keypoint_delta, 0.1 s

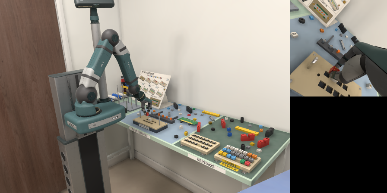R -20 573 1461, -2 100 3, 76 0 65, 3, tips 16 32 124, 16 56 126, 6 45 63. Base. Camera 1518, -2 30 96, 100 6 0

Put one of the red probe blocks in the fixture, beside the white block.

R500509501505499504498499498t501511497i501490497m500500500 B500500500
